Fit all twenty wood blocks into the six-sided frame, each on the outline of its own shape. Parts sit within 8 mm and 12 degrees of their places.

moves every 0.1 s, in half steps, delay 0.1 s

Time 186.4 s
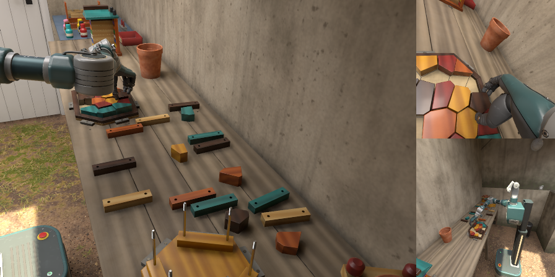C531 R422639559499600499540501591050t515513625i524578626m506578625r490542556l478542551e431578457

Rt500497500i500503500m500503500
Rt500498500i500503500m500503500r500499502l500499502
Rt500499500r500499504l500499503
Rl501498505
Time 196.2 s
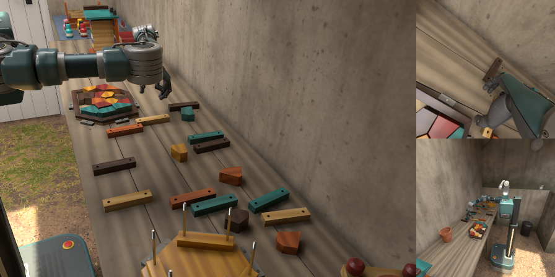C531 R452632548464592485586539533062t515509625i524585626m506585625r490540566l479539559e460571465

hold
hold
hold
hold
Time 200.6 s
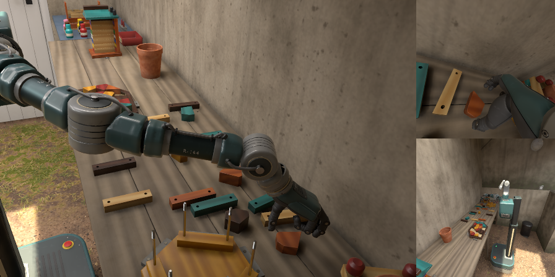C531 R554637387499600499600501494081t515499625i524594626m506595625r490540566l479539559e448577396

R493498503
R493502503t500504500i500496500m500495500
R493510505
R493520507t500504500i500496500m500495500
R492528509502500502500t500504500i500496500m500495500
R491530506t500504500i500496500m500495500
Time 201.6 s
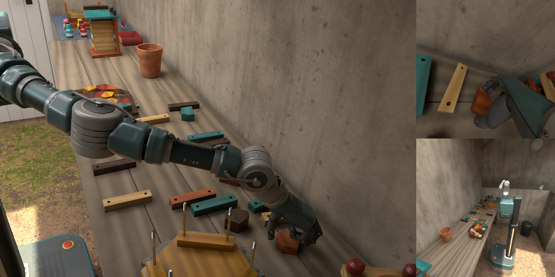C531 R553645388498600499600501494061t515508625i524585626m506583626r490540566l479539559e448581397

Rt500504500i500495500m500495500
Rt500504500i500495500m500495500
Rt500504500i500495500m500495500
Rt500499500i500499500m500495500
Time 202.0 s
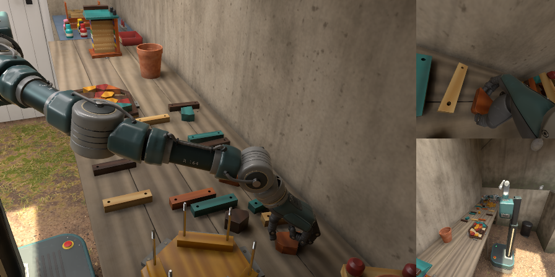C531 R553645388498600499600501494052t515512625i524580626m506577626r490540566l479539559e448581397

Rm500495500
Rt500501500i500499500m500499500
R491494502t500507499i499497499m500499499r500500499
Rt501512499i499495499m500497498r500500497l500501498
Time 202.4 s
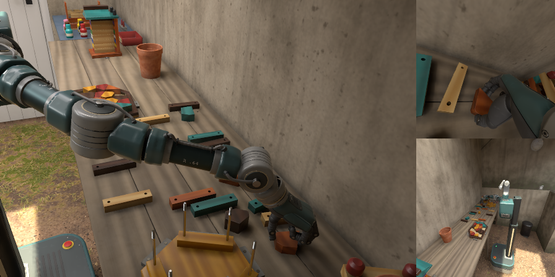C531 R553645388498600499600501494051t515510625i524579626m506574626r490540566l479539559e448581397

Rt501512499i499495499l501500497
R493496503i500494500m500494499r500500497l501501497
Rr500500497l501501498
Rr500500497l500500498
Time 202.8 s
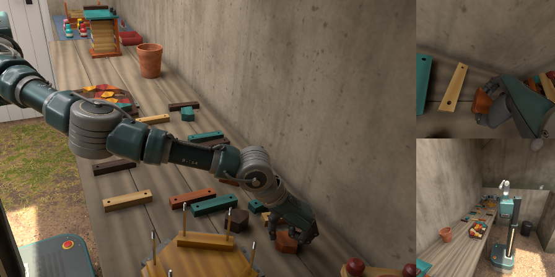C531 R552645388498600499600502494048t515513624i524578625m506574625r490540563l479540556e448581396

R495486503m500495499r500500497l500500498
R495474503
R490456508r500501497l500501498e496474491
R483442515e486468477
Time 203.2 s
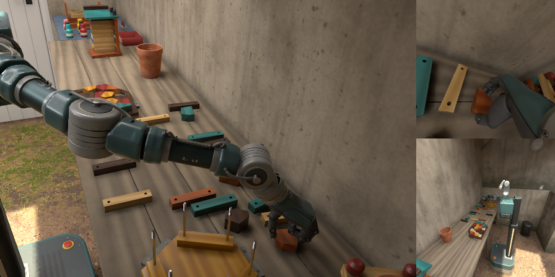C531 R553642389499600499600501494048t515512624i524578626m506573626r490540560l479540554e447578395

R467436536
R450442558r500501498l500501498
R434456579
R423476595500498500500
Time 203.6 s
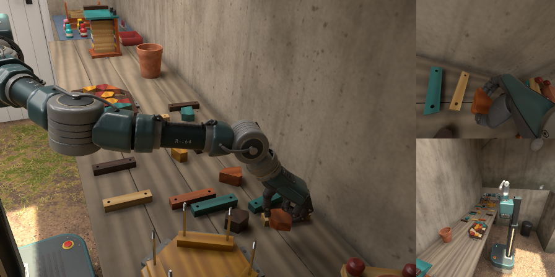C531 R545630397499600499600501494048t515512624i524578626m506573626r490541557l478541552e438572384

R417488605r499501499
R417492606502498502500
R417494606502498502500
R417494608
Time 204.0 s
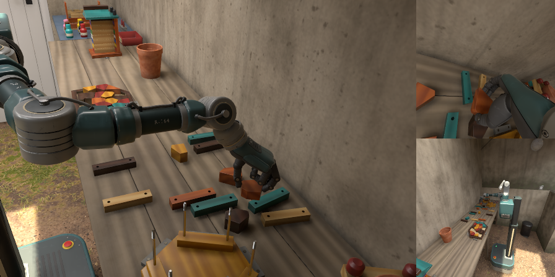C531 R531628416499600499600500494048t515512624i524578626m506573626r490542556l478541551e433572379

R415494608e500494500
R415496606502498502500e509492508
R417496606
R417496606500498502500
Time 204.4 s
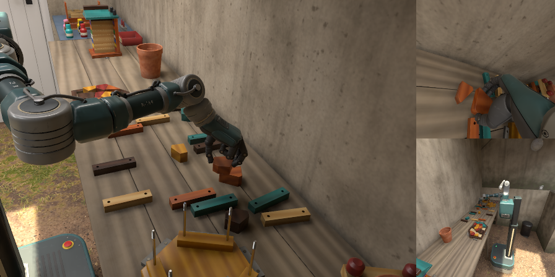C531 R512626441499600500600501495048t515512624i524578626m506573626r490542556l478542551e433571380

R417496606
R417496605500498502500
R415496604
R415496604500498500500
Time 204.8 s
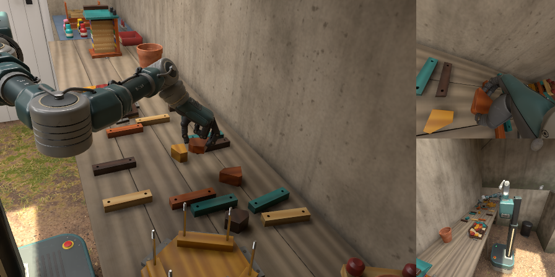C531 R495625463499600499600501496048t515512624i524578626m506573626r490542556l478542551e442572388

R417498606
R417500606
R417500606502498502500
R415500604
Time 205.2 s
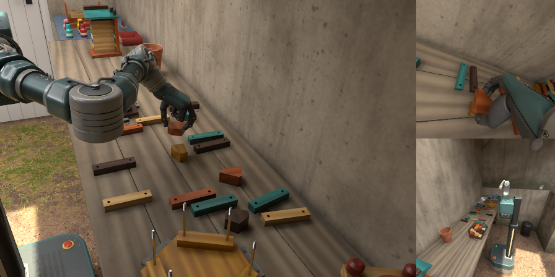C531 R478625485500600499600500497048t515512624i524578626m506573626r490542556l478542551e454573406

R415500604500498500500
R415502604
R415504604e529470636
R415504604500498502500
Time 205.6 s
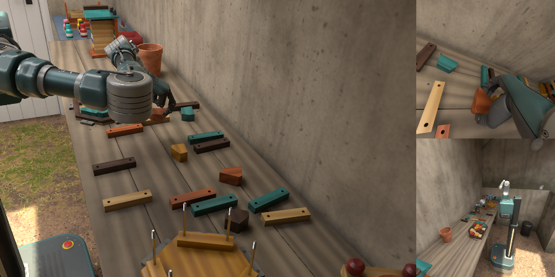C531 R460626507499600500600501498048t515512624i524578626m506573626r490542556l478542551e462573434

R417500605
R415504604
R415504604502498500500
R415506604
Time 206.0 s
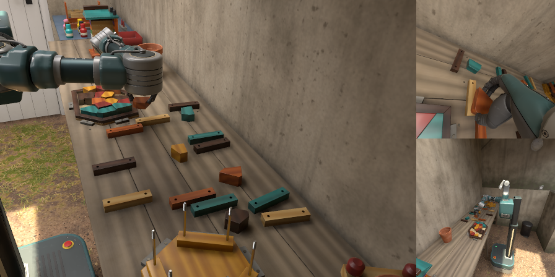C531 R444626529499600500600501499048t515512624i524578626m506573626r490542556l478542551e461574464

R416506602
R415506604500498500500
R415506604
R418506603
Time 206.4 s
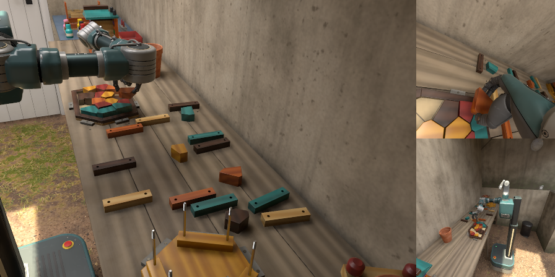C531 R426628552499600500600501500048t515512624i524578626m506573626r490542556l478542551e449578490

R423506593
R431506585502498500500
R447508563
R466510540
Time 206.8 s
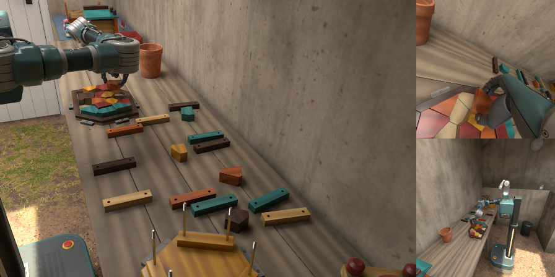C531 R413629569499600500600501501048t515512624i524578626m506573626r490542556l478542551e438580504

R484512519
R495510505e493426513
R498506498e499428506
hold
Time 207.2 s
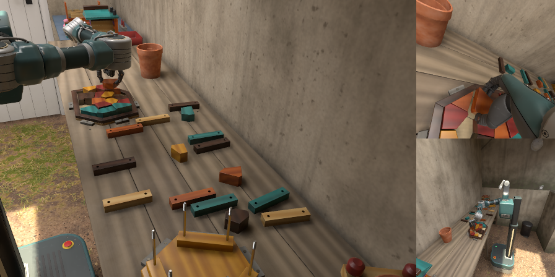C531 R408632575499600500600501501048t515512624i524578626m506573626r490542556l478542551e432571510

hold
hold
hold
hold
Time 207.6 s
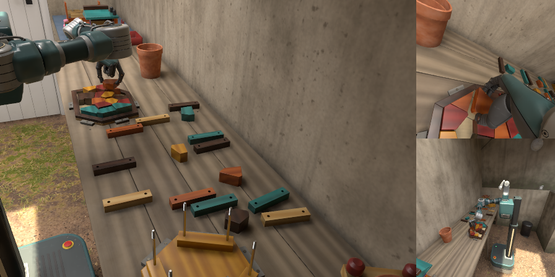C531 R408632575499600500600501501048t515512624i524578626m506573626r490542556l478542551e432572510

hold
R503500496
R503502494
hold
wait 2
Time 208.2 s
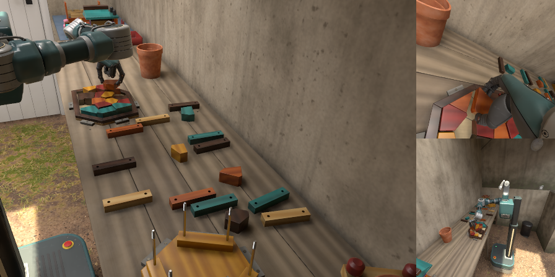C531 R409632575499600500600501501048t515512624i524578626m506573626r490542556l478542551e433572509

R498500498500500498500
R499502496
R499506496
R500508498
R500508498e500524500
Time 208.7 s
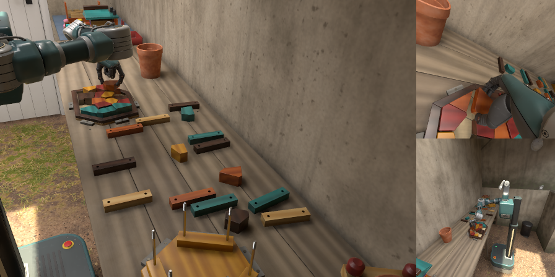C531 R409633574500600500600500501048t515512624i524578626m506573626r490542556l478542551e433572509

R498508500e500532498
R498510498
R498510498
R498510498
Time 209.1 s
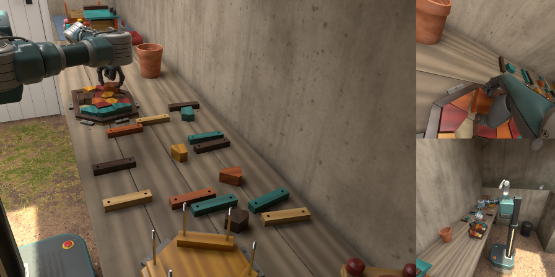C531 R409636574499600500600501501048t515512624i524578626m506573626r490542556l478542551e433577509

R500508500
R498508500
R494506497
R493506497
